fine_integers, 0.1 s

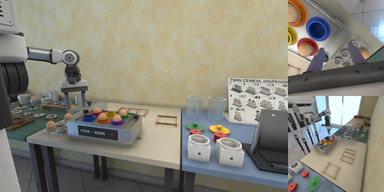R 552 37 155, 1 0 -100, -76 65 -1, 57. Base. Camera -29 -446 370, 94 23 -23, 24 -97 1
55243,3677,15532,-13120,28483,-46,5656,0,0,0

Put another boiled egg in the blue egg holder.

55120,8774,14487,-13798,28142,5,5656,10,5,0
